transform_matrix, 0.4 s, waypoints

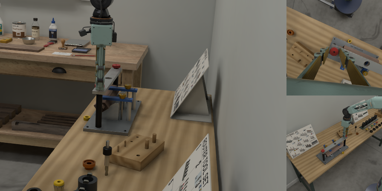R 706 -235 1061, 0 0 -100, 13 99 0, 49. Camera 386 -1909 1558, 28 91 -30, 96 -27 6
matrix: -0.991 0.134 0.001 0.706 0.134 0.991 -0.003 -0.235 -0.001 -0.002 -1.000 1.061; gripper: 0.049

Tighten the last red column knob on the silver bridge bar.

matrix: -0.999 0.054 0.000 0.707 0.054 0.999 -0.003 -0.235 0.000 -0.003 -1.000 1.062
